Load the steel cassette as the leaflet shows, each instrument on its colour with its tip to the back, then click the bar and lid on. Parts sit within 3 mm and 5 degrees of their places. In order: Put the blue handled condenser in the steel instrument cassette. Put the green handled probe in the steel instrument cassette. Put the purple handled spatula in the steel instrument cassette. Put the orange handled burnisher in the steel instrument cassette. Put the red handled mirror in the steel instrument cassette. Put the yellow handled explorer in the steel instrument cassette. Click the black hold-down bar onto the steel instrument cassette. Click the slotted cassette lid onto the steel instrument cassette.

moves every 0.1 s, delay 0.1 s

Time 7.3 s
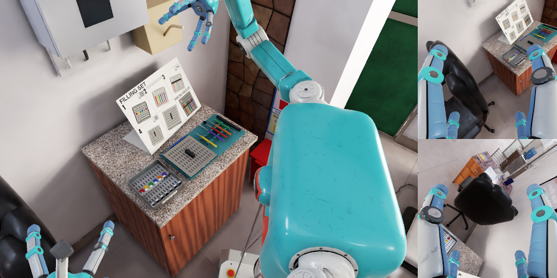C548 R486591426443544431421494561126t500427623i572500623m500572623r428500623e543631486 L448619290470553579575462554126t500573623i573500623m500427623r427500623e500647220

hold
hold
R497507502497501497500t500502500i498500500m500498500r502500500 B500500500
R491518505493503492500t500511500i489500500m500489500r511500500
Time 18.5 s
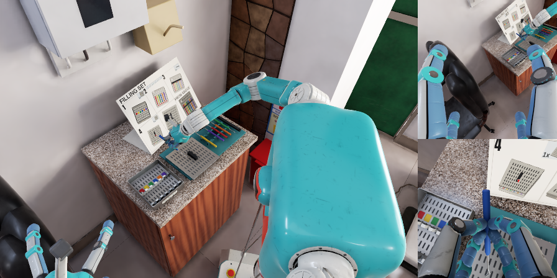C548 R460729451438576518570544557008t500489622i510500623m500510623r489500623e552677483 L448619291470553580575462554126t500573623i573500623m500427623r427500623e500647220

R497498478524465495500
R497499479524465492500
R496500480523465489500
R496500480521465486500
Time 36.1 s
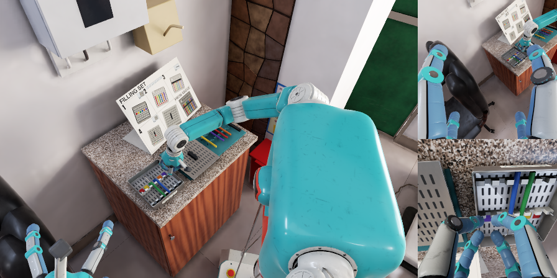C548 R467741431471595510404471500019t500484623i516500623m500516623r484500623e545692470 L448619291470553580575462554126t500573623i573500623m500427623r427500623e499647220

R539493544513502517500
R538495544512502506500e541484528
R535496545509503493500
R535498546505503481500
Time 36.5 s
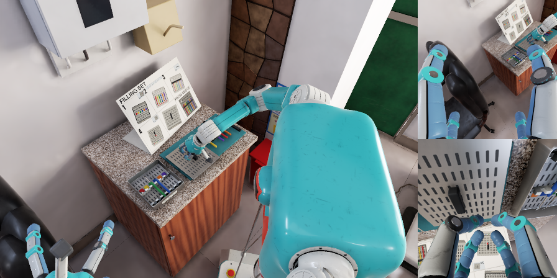C548 R483738451456586527411455496019t500484624i516500623m500516623r484500623e564686483 L448619291470553580575462554126t500573623i573500623m500427623r427500623e500647220

R535499547500503474500
R535500548496502472500
R534502546493501473500
R533505544491501476500
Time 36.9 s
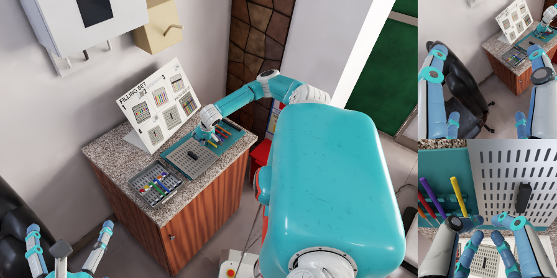C548 R499739471491596527400491499019t500484624i516500623m500516623r484500623e568674489 L448619291470553580575462554126t500573623i573500623m500427623r427500623e500647220

R528508538491501483500
R521510527494500490500
R513509516497500496500
hold
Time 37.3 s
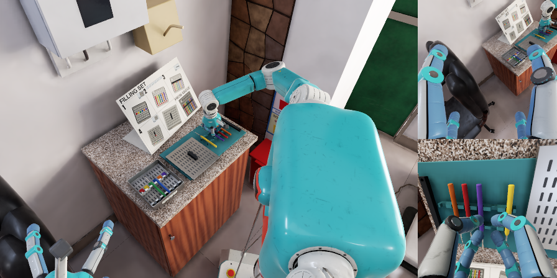C548 R510743485512598516401512499019t500484624i516500623m500516623r484500623e572670491 L448619291470553580575462554126t500573623i573500623m500427623r427500623e500647220

R502500501
hold
hold
R502508501m500501501r499500500
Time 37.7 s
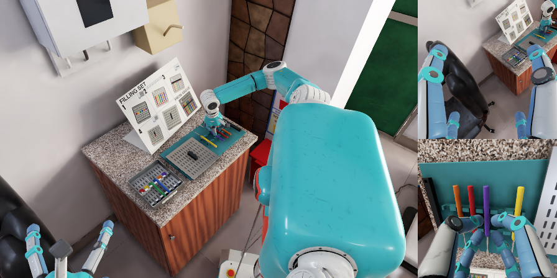C548 R511744486512598516401513499019t500484624i516500623m500516623r484500623e572670491 L448619291470553580575462554126t500573623i573500623m500427623r427500623e500647220

R504516502
R505518503
R504516503
R504514502
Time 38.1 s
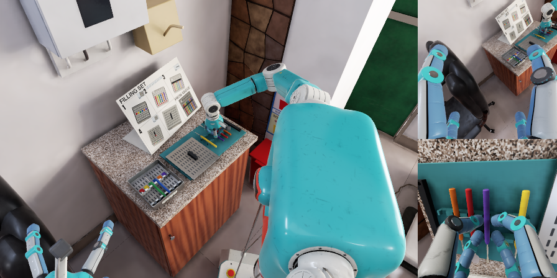C548 R512750487512598516401513500020t500484624i516500623m500517624r483500623e573674490 L448619291470553580575462554126t500573623i573500623m500427623r427500623e500647220

R503511501
R501506501
hold
hold
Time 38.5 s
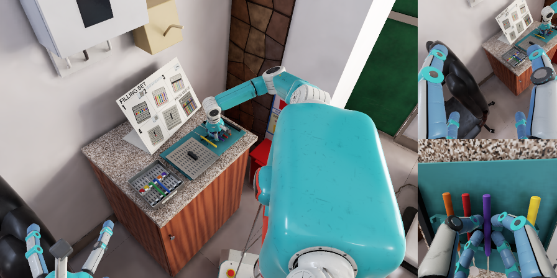C548 R513755487512598516401513499020t500484624i516500623m500517624r483500623e573675489 L448619291470553580575462554126t500573623i573500623m500427623r427500623e500647220

hold
Rt500506500i494500500m500494500r506500500
R501498500
Rt500506500i496500500m500494500
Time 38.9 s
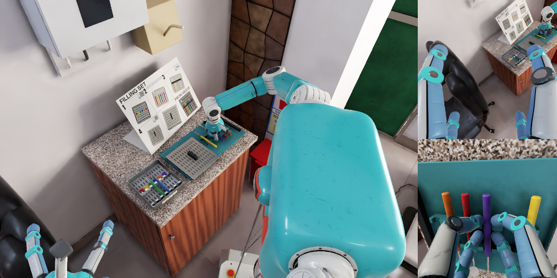C548 R513755487512598516401513499016t500486624i515500624m500515624r485500624e573675489 L448619291470553580575462554126t500573623i573500623m500427623r427500623e500647220

Rt500503499i496500499m500497499r503500499
Rt500509495i487500493m500488493r511500494
Rt500515491i478500487m500479487r519500488
Rt500518488i473500481m500475482r524500484
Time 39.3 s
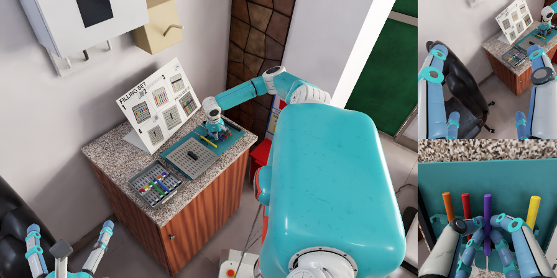C548 R513754487512598516401513499011t500489624i514500624m500513623r489500623e573675489 L448619291470553580575462554126t500573623i573500623m500427623r427500623e500647220

Rt500516490m500476484r521500486
Rt500512493i477500485m500480487r518500488
Rt500513492m500478486r521500487
Ri476500484m500477484r522500485
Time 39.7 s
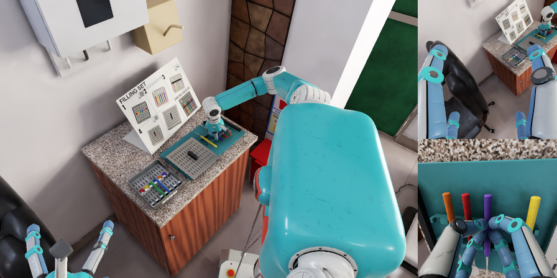C548 R513754487512598516401513499007t500491622i512500623m500512623r489500623e573675489 L448619291470553580575462554126t500573623i573500623m500427623r427500623e500647220

hold
hold
hold
R500494500
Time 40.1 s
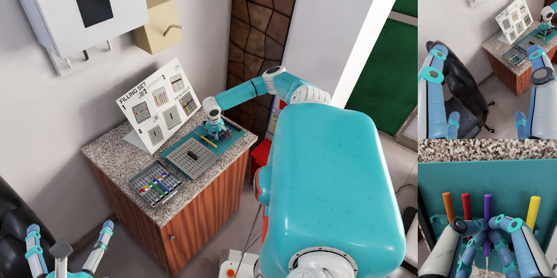C548 R513754487512598516401513499007t500491622i512500623m500511623r489500623e573675489 L448619291470553580575462554126t500573623i573500623m500427623r427500623e500647220

R498487498
R493478491501500501500
R488474482502500503500
R481476472507500509500
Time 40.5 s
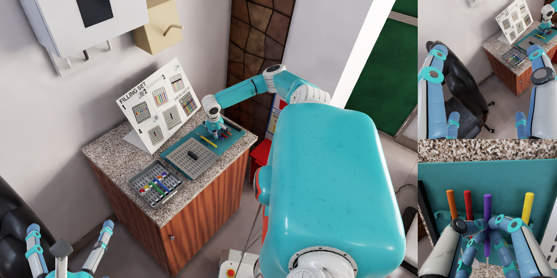C548 R511748485511598516401512499007t500491622i512500623m500511623r489500622e572673490 L448619291470553580575462554126t500573623i573500623m500427623r427500623e500647220

R475481464512501515500
R472487459513500521500
R471491458511500524500
R472494458508500525500
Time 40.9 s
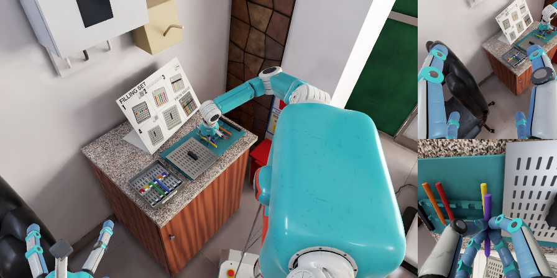C548 R499741470488594532401487500007t500491622i511500623m500511623r489500622e567679487 L448619291470553580575462554126t500573623i573500623m500427623r427500623e500647220

R472496458505500523500
R470498458500499514500
R468500458495498504500e467517478
R467501459491499491500i476501484m501477485r522501485
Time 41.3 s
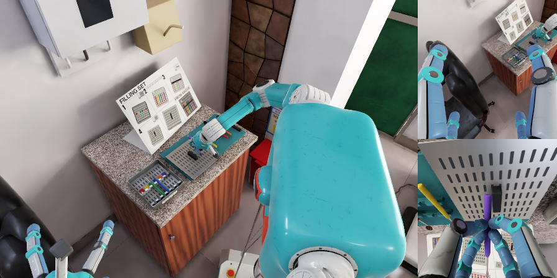C548 R486740452464586536408462499007t500491622i511500623m500511623r489500622e558689478 L448619291470553579575462554126t500573623i573500623m500427623r427500623e500647220

R468502460490500481500i476501484m501477485r522501485
R468503460491500476500i476501484m501477485r522501485
R469505461493500474500i476502484m501477485r522502485
R471507463495500476500i476502484m501477485r522502485
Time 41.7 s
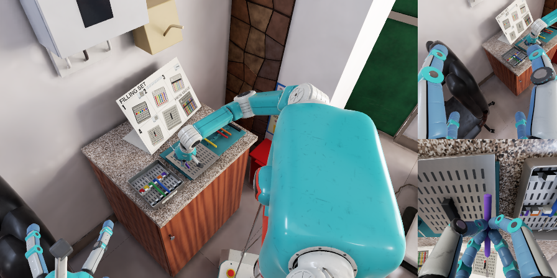C548 R472742434490597523401489502007t500491622i511500623m500511623r489500622e533690461 L448619291470553579575462554126t500573623i573500623m500427623r427500623e500647220

R475509467497500480500i476502484m501477485r522502485
R483511476498500487500i476502484m501477485r522502485
R490511485499500493500i476502484m501477485r522502485
R495508494i476502484m501477485r522502485
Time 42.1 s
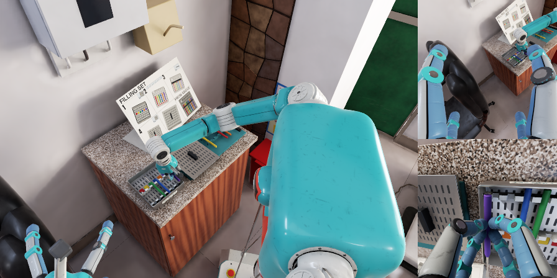C548 R463747422515597519401515502007t500491622i511500623m500511623r489500622e519687443 L448619290470553579575462554126t500573623i573500623m500427623r427500623e500647220

R499502498i476502484m501477485r522502485
Ri476502484m501477485r522502485
Ri476502484m501477485r522502485
Rt500512493i476502484m501477485r522502485
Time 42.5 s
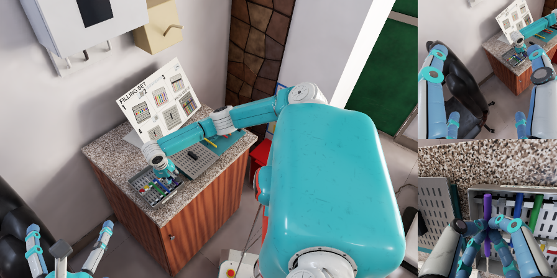C548 R462749421516597519401516502007t500491622i511500623m500511623r489500622e518687442 L448619291470553580575462554126t500573623i573500623m500427623r427500623e500647220

R501504502i476502484m501477485r522502485
R502509504i476502484m501477485r522502485
R503510504499500499500i476502484m501477485r522502485
R503508503499499499500i476502484m501477485r522502485
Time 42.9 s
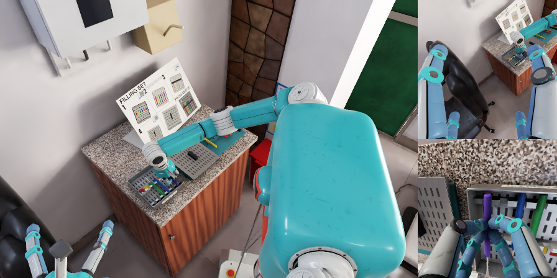C548 R463751422517597518401516502007t500491622i511500623m500511623r489500622e519688442 L448619291470553580575462554126t500573623i573500623m500427623r427500623e500647220

R502507502i476502484m502477485r522502485
R502507501i476502484m502477485r522503485
Ri476503484m502477485r522503485
Ri476503483m502477484r522503484
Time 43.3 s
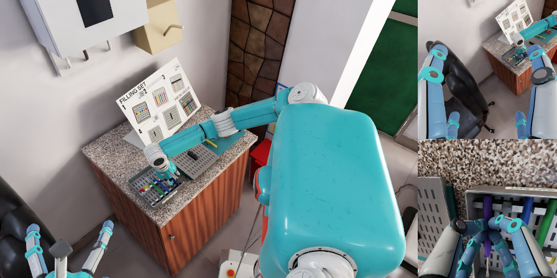C548 R463755422517597518402517501007t500491622i511500623m500511623r489500622e519689441 L448619291470553580575462554126t500573623i573500623m500427623r427500623e500647220

Ri476503483m502477484r522503484
Ri476503483m502477484r522503484
Rt500510494i480502487m501481488r518502488
R501499500t500504498i492501496m501492496r507501496
